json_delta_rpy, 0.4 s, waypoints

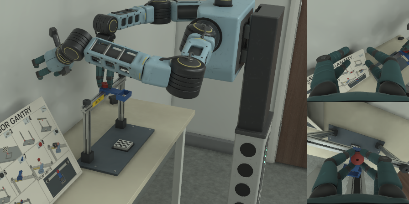R 431 137 258, 0 0 -100, 29 -96 0, 10, tips 20 -13 130, 19 13 131, -19 12 130, -19 -14 131. L 484 441 401, 70 -42 -57, -51 -86 0, 38, tips 18 27 131, 19 -27 131, -19 -27 131, -19 27 131. Base. Camera -283 1666 924, 30 -87 -40, -94 -34 4

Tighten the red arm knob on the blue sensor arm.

{"right": {"position": {"x": 0.0, "y": -0.7, "z": 2.1}, "rotation": {"roll": 0.0, "pitch": 0.1, "yaw": 59.0}, "grip": 0.23, "thumb": {"thumb_x": -1.2, "thumb_y": -7.3, "thumb_z": 1.3}, "index": {"index_x": 0.0, "index_y": 8.8, "index_z": -0.1}, "middle": {"middle_x": 0.0, "middle_y": 9.3, "middle_z": 1.0}, "ring": {"ring_x": 0.0, "ring_y": -7.2, "ring_z": -0.5}}, "left": {"position": {"x": 0.0, "y": 0.0, "z": 0.1}, "index": {"index_x": 0.0, "index_y": 0.0, "index_z": 0.8}, "middle": {"middle_x": 0.0, "middle_y": 0.8, "middle_z": 0.2}, "ring": {"ring_x": 0.0, "ring_y": 0.3, "ring_z": 0.1}}, "base": {"forward": -0.1, "left": 0.2, "turn_left": 0.0}}
